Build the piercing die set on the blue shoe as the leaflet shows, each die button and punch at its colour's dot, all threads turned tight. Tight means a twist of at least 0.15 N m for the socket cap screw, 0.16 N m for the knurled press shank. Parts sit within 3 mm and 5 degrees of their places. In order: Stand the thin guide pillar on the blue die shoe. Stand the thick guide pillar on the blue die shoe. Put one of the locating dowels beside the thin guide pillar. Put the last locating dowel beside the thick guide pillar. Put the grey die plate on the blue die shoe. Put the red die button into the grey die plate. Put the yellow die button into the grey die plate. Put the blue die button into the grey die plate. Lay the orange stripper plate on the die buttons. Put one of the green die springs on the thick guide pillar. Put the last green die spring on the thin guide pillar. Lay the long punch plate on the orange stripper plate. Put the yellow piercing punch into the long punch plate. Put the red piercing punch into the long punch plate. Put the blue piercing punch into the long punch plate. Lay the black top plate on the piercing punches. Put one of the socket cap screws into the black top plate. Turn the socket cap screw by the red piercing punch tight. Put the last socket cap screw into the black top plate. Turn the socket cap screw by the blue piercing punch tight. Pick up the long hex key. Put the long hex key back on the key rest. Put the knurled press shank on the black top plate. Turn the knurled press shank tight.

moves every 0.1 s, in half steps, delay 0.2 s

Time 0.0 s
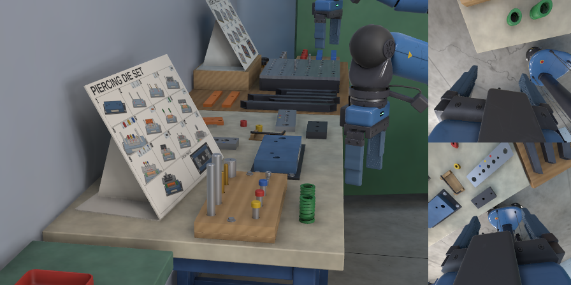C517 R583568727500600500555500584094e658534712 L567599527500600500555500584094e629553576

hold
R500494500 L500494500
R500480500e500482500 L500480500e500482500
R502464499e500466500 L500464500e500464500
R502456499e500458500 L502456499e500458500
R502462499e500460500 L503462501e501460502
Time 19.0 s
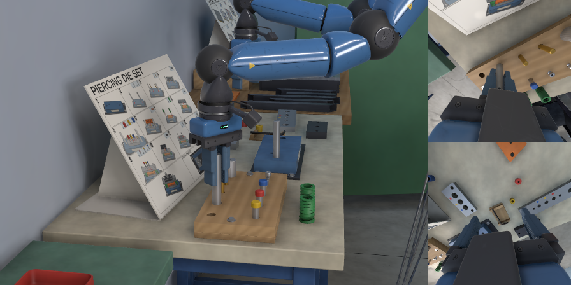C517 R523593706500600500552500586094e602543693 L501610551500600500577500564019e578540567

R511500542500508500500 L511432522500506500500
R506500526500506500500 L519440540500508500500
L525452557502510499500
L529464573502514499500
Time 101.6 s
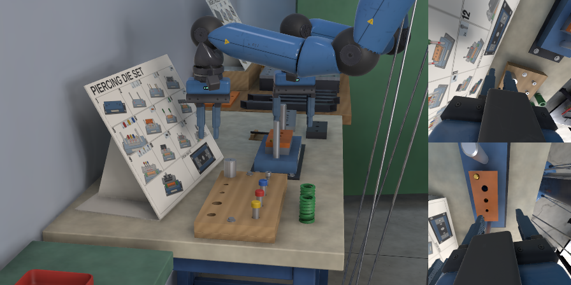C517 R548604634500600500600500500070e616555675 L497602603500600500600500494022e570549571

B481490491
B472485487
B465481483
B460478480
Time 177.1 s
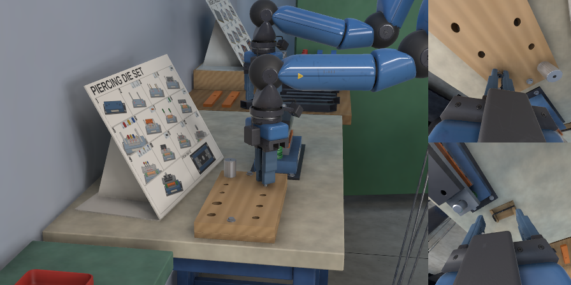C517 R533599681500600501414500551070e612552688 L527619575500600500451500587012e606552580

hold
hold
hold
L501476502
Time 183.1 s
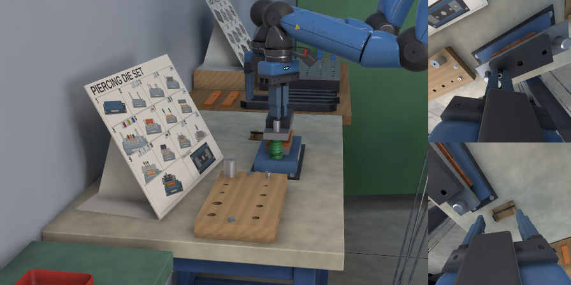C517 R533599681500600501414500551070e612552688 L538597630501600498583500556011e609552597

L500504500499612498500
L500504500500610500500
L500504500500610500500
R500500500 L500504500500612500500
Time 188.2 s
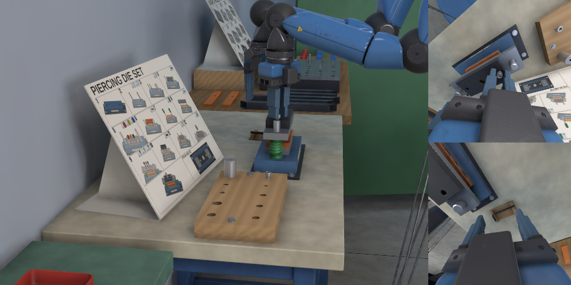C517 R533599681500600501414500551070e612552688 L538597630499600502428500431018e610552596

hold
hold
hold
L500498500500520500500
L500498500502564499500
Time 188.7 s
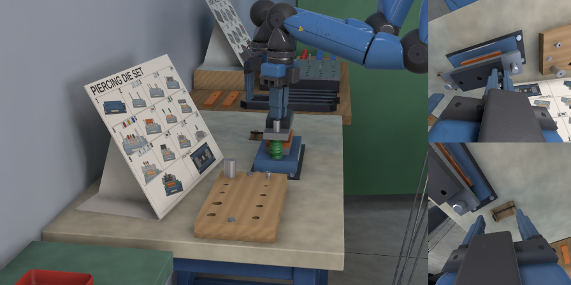C517 R533599681500600501414500551070e612552688 L538597630498600501438499421012e611553596

L501498502502602499500
L501498502500616500500
L501500502500618500500
L501500502500616500500
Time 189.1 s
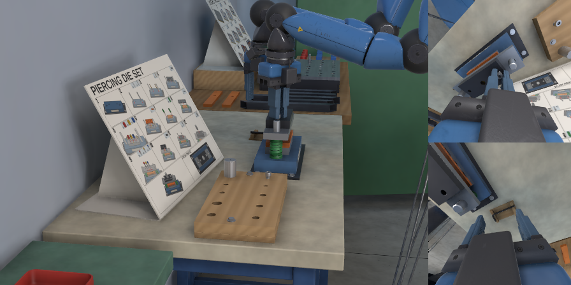C517 R533599681500600501414500551070e612552688 L538597630499600502411500455012e611553596

L501500502500616500500
L501500502500618500500
L503500501502618499500
L503500501500618500500
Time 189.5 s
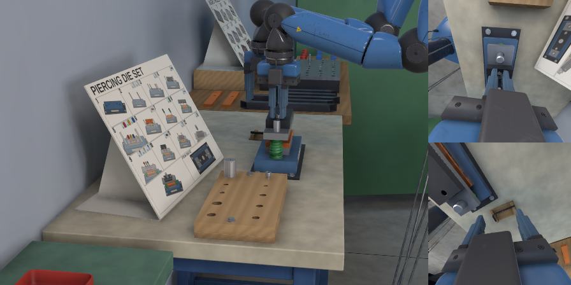C517 R533599681500600501414500551070e612552688 L538597630501600502409500541012e610552596

L502500499500618500500
L502500499500618500500
L502500499500618500500
L502500499499618498500
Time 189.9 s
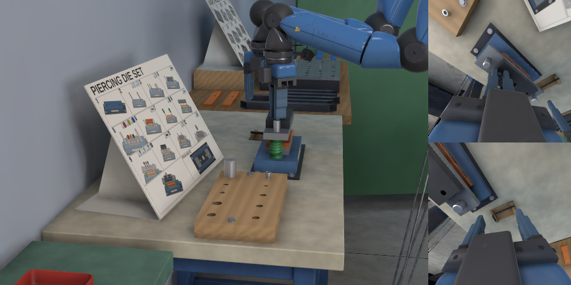C517 R533599681500600501414500551070e612552688 L538597630502600501476500597012e609552596

L502500499499616498500
L500500500500616500500
L500500500500618500500
L500500500500618500500
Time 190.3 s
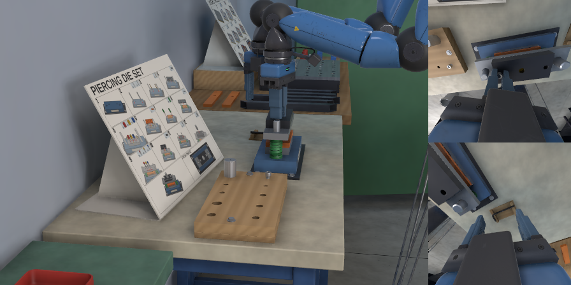C517 R533599681500600501414500551070e612552688 L538597630502600499561500580012e609552597

L500500500500618500500
L500500500500618500500
L500500500500616500500
L500500500500618500500
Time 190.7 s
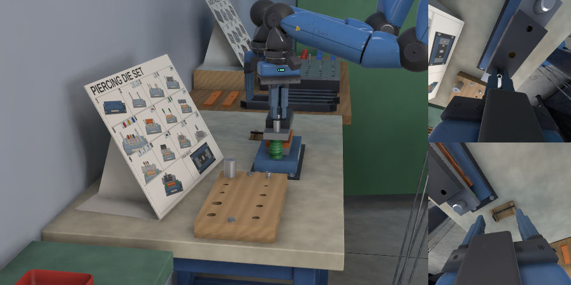C517 R533599681500600501414500551070e612552688 L538598630500600498600500502012e609552597

L500500500500618500500
L500500500500618500500
L500500500500616500500
L500500500500618500500
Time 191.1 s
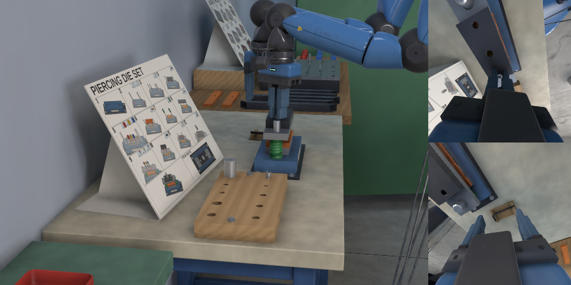C517 R533599681500600501414500551070e612552688 L538598630498600498564500423012e610552596

L500500500500600500500
L500500500500552500500
L500500500500514500500
L500500500500502500500
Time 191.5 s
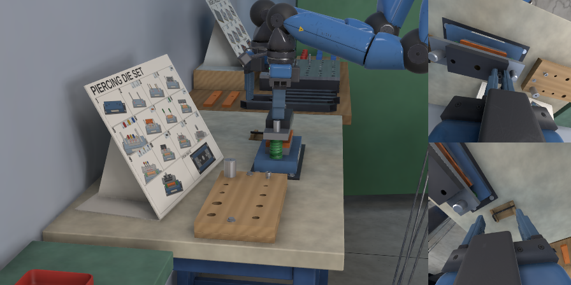C517 R533599681500600501414500551070e612552688 L538598630498600500485500401012e611553596

hold
hold
L500500500500500500510
L500500500500500500506
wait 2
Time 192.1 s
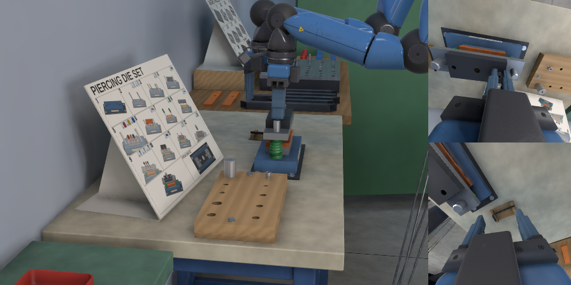C517 R533599681500600501414500551070e612552688 L538598630498600500479500402012e611553596

L500498500500480500500
L500498500500436500500
L500498500500398500500
L502500499500384500500
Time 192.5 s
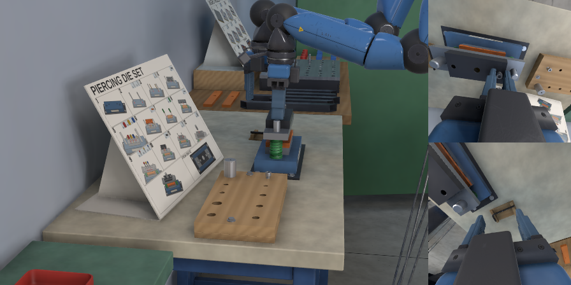C517 R533599681500600501414500551070e612552688 L538598630498600500485500401018e611553596

L502500499500382500500
L502500499500382500500
L500500500500384500500
L500500500500384500500
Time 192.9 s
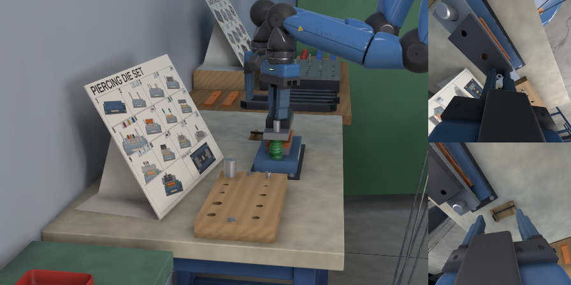C517 R533599681500600501414500551070e612552688 L538598630498600498563500422018e610552596

L500500500500382500500
L503498501500382500500
L503498501500382500500
L500498500500382500500
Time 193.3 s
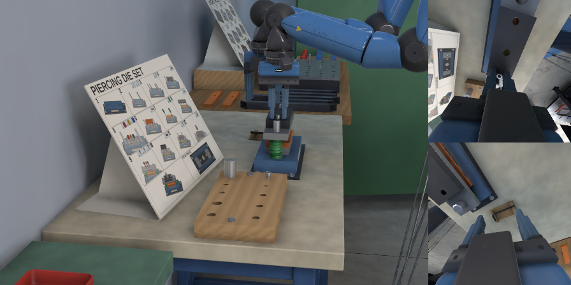C517 R533599681500600501414500551070e612552688 L538598630500600498599500511018e609552597

L500500500500382500500
L500500500500384500500
L500500500500382500500
L501498502500382500500
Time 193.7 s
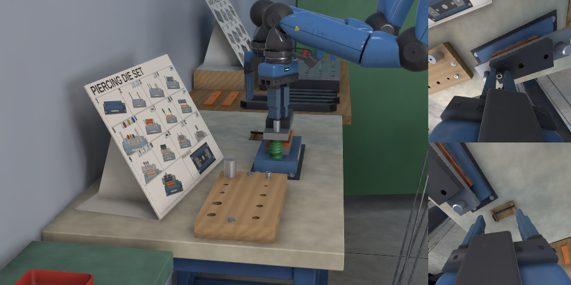C517 R533599681500600501414500551070e612552688 L539598630502600498562500578018e609552597

L501498502500384500500
L500500500500384500500
L500500500501382502500
L500500500501382502500
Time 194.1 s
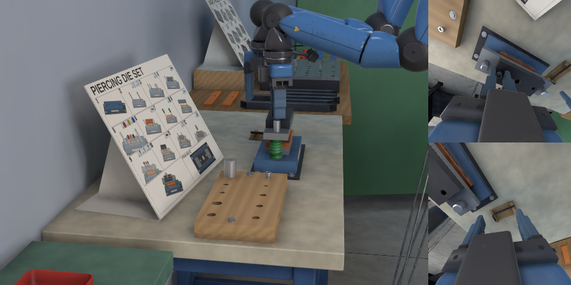C517 R533599681500600501414500551070e612552688 L539597630502600500478500598018e609552597

L500500500500382500500
L500500500500382500500
L500500500500382500500
L500500500500382500500
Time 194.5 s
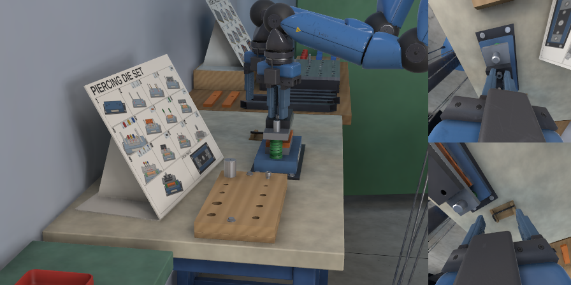C517 R533599681500600501414500551070e612552688 L538598630501600502410500544018e610552596

L500500500500382500500
L500498500500384500500
L500498500500402500482
L500500500500446500500
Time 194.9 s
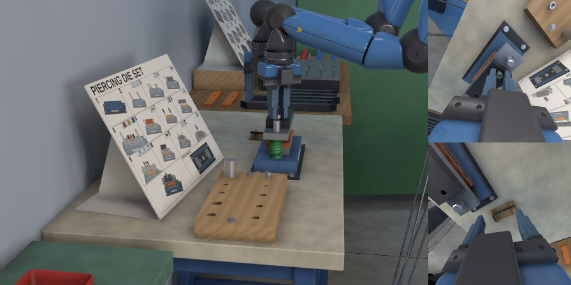C517 R533599681500600501414500551070e612552688 L538598630499600502410500457018e610552596

hold
hold
hold
hold
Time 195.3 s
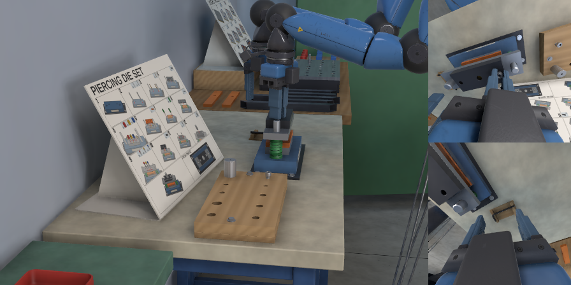C517 R533599681500600501414500551070e612552688 L538598630498600501438500421012e611552596

L502500499500518500500
L502500499500564500500
L502500499500602500500
L502500499500616500500
L502500499500618500500
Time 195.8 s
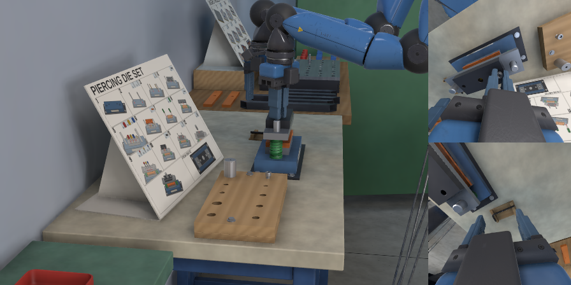C517 R533599681500600501414500551070e612552688 L538598630499600502422500437012e611553596

L502500499500618500500
L502500499500616500500
L502498499500616500500
L502498499500618500500
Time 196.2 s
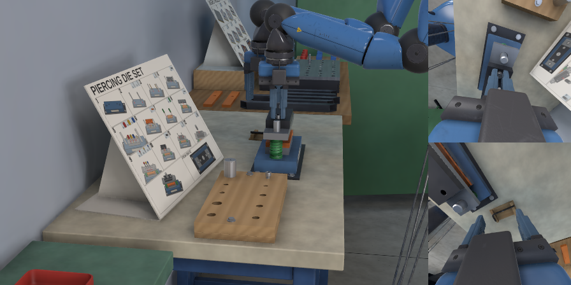C517 R533599681500600501414500551070e612552688 L538598630500600502402500521012e610552596

L500498500500618500500
L500498500500618500500
L500498500500618500500
L500498500500618500500
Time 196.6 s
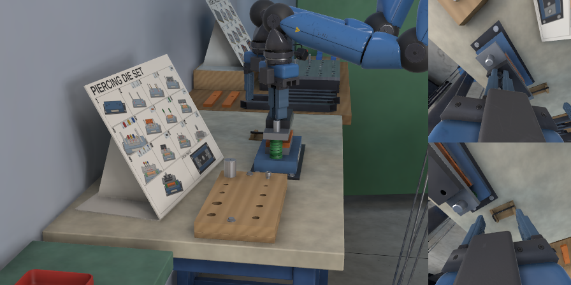C517 R533599681500600501414500551070e612552688 L539598630502600501465500594012e609552596

L500498500500616500500
L500498500500616500500
L500498500500618500500
L500498500500618500500
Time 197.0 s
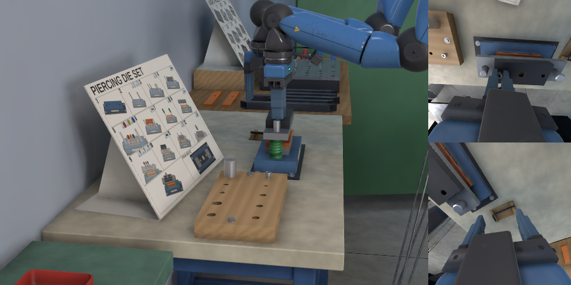C517 R533599681500600501414500551070e612552688 L539598630502600499541500591012e609552597

L500498500500618500500
L500498500500618500500
L500498500500618500500
L501498502500618500500
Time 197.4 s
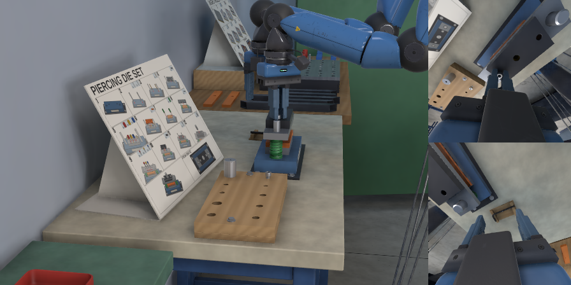C517 R533599681500600501414500551070e612552688 L538598630501600498597500524012e609552597

L501498502500618500500
L501498502500618500500
L501498502500616500500
L501498502500616500500
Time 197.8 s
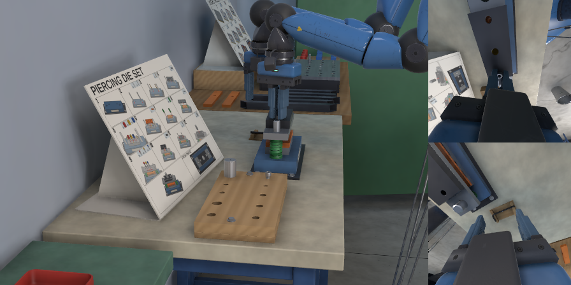C517 R533599681500600501414500551070e612552688 L538598630498600498579500439012e610552596

L501498502500618500500
L501498502500600500500
L503498501500554500500
hold
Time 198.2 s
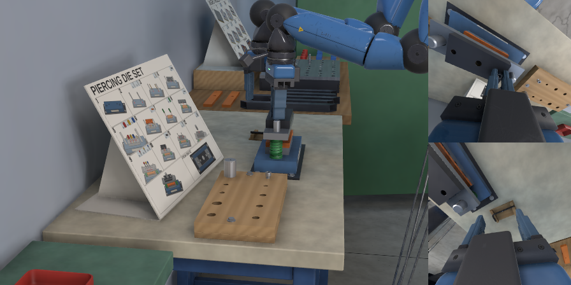C517 R533599681500600501414500551070e612552688 L538598630497600500502500400012e611553596

hold
L502498499499500498510
L502498499499500498506
hold
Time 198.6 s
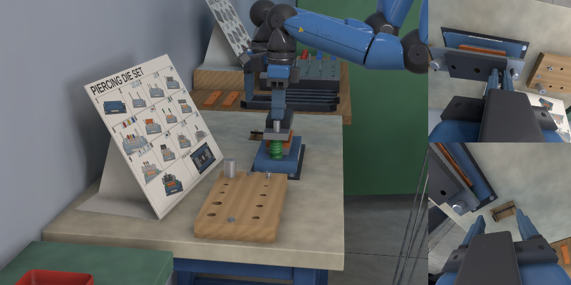C517 R533599681500600501414500551070e612552688 L538598630497600501479500402012e611553596

hold
hold
L500498500
L500498500500496500500
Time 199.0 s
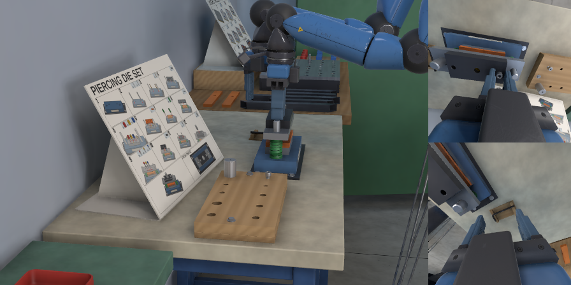C517 R533599681500600501414500551070e612552688 L538598630498600500479500402017e611553596

L500500500500460500500
L500500500500412500500
L500500500500388500500
L502500499500384500500
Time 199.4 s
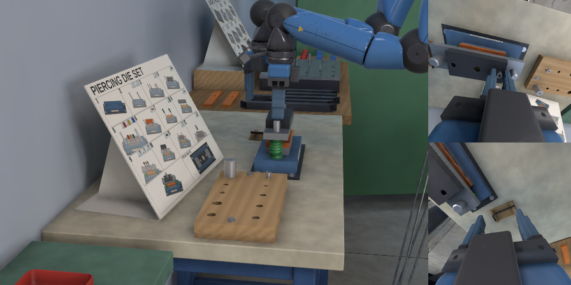C517 R533599681500600501414500551070e612552688 L538598630498600500491500400018e611553596

L502500499500382500500
L500498500498382501500
L500498500498384501500
L503500501500384500500
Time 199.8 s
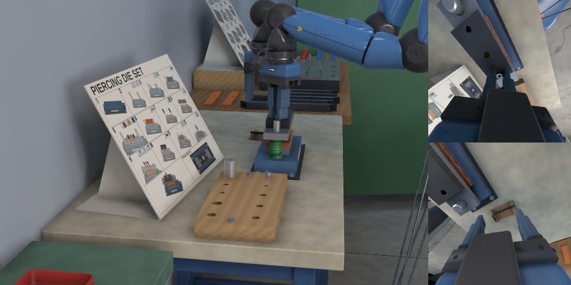C517 R533599681500600501414500551070e612552688 L538598630499600499571500429018e610552596

L503500501502382499500
L500500500500382500500
L500500500500382500500
L500498500500382500500
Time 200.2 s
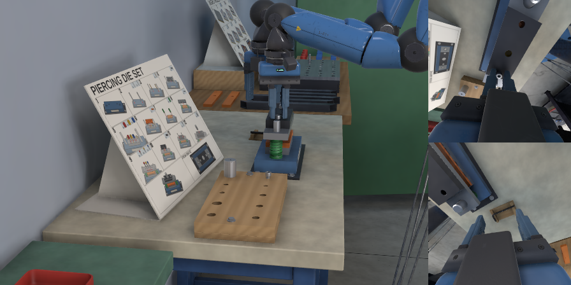C517 R533599681500600501414500551070e612552688 L539598630501600498599500511018e609552597

L500498500500382500500
L501498502500382500500
L501500502500382500500
L500500500500382500500
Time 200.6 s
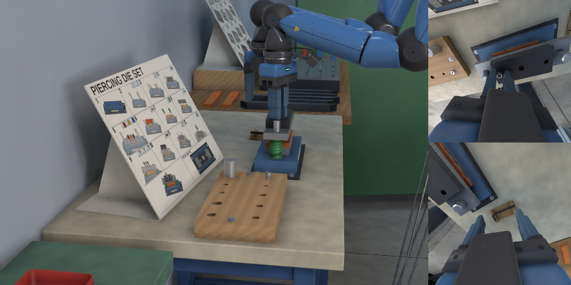C517 R533599681500600501414500551070e612552688 L538598630502600499553500585018e609552597

L500500500500384500500
L500498500500384500500
L500498500500382500500
L500500500500382500500
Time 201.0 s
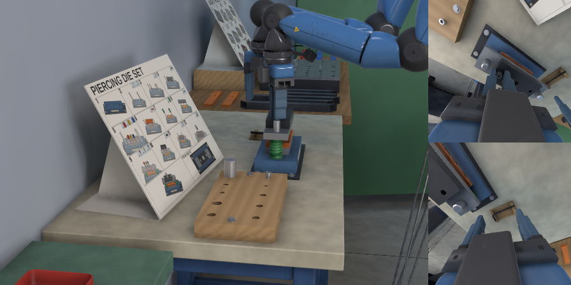C517 R533599681500600501414500551070e612552688 L539598630502600501467500595018e609552596

L500500500500382500500
L500500500500382500500
L500500500500382500500
L500500500500382500500
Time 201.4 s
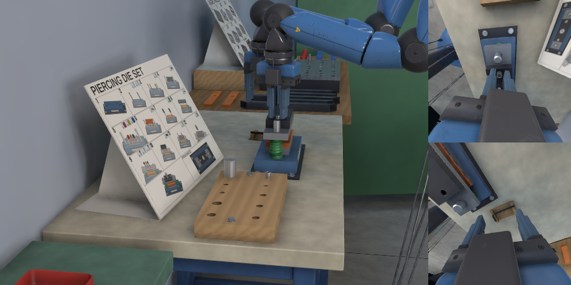C517 R533599681500600501414500551070e612552688 L538597630501600502406500533018e610552596

L500500500498384501500
L502500499498386501482
L502498499500422500500
L500498500500470500500
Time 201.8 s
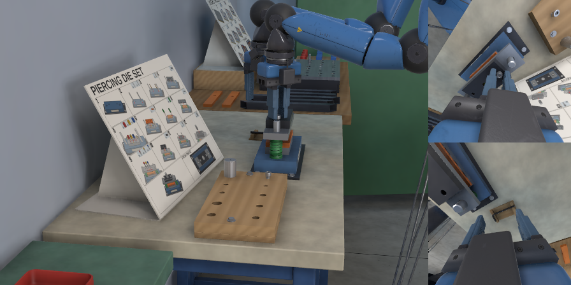C517 R533599681500600501414500551070e612552688 L538598630499600502415500447018e610552596

hold
L500500500501504502500
L500500500501540502500
L501500502500588500500
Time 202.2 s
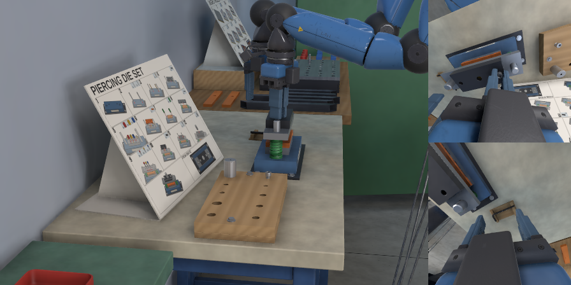C517 R533599681500600501414500551070e612552688 L538598630498600501438500421012e611553596

L501500502500612500500
L501500502500616500500
L501500502500618500500
L501500502500618500500
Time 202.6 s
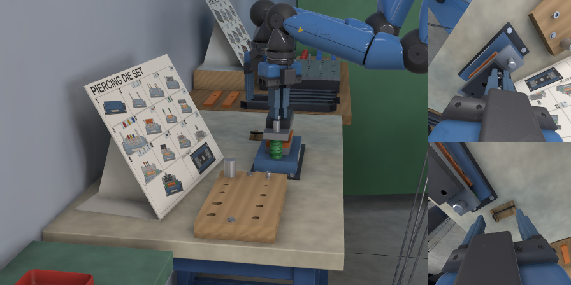C517 R533599681500600501414500551070e612552688 L538598630499600502406499465012e611553596

L501500502500618500500
L501500502500618500500
L503498501500616500500
L503498501500616500500
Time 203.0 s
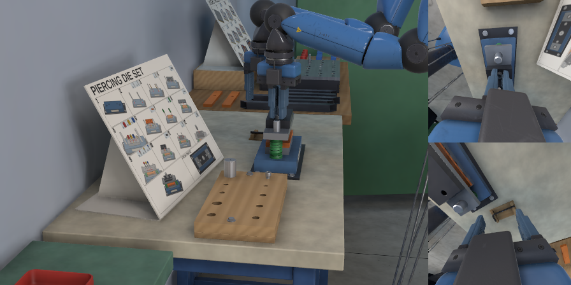C517 R533599681500600501414500551070e612552688 L538598630501600502414499552012e610552596

L503498501499618498500
L503498501499618498500
L502498499500618500500
L502498499500618500500
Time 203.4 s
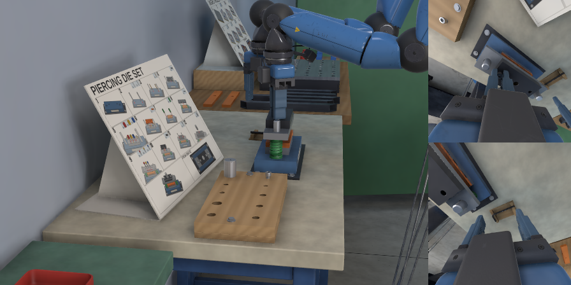C517 R533599681500600501414500551070e612552688 L538598630502600501487500599012e609552596

L502498499500618500500
L502498499500618500500
L500498500500616500500
L500498500500618500500
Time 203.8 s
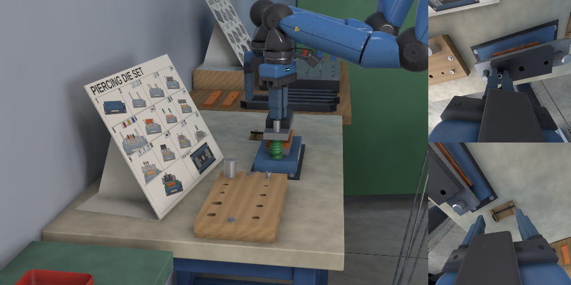C517 R533599681500600501414500551070e612552688 L538598630502600499569500572012e609552597

L500498500500618500500
L500498500500618500500
L500498500500618500500
L500498500500616500500
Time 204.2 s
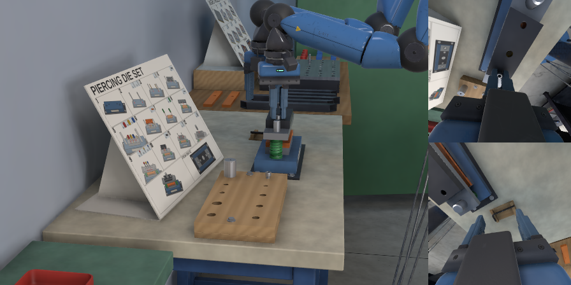C517 R533599681500600501414500551070e612552688 L538598630500600498600500491012e609552597

L500498500500616500500
L500498500500618500500
L500498500500618500500
L500498500501614502500
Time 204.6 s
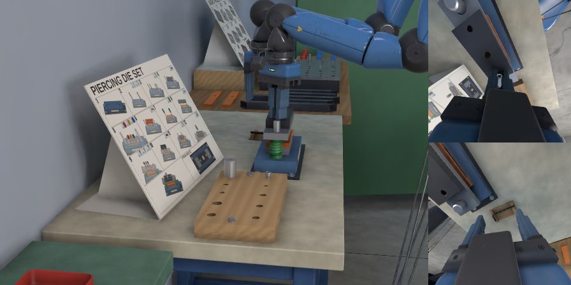C517 R533599681500600501414500551070e612552688 L538598630499600499555500417012e610552596

L500498500501578502500
L500498500500530500500
hold
hold
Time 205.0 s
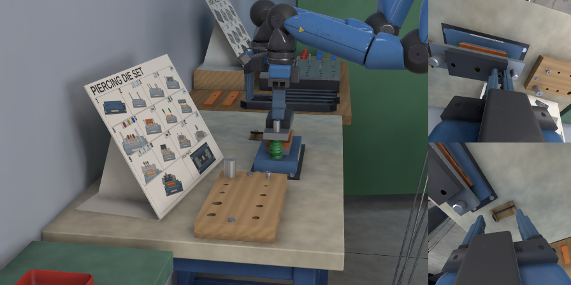C517 R533599681500600501414500551070e612552688 L538598630498600500481500402012e611553596

L500498500500500500510
L500498500500500500506
hold
L500498500
L500500500500482500500
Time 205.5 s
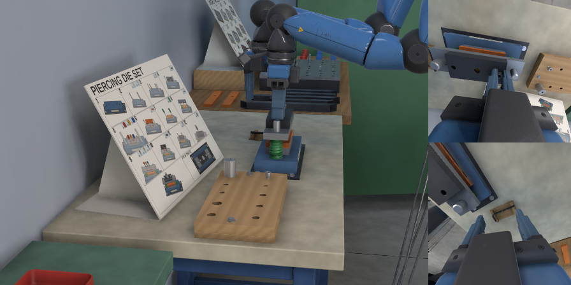C517 R533599681500600501414500551070e612552688 L538598630498600500479500402015e611553596

L500500500500436500500
L502500499500400500500
L502498499500388500500
L502500499500386500500
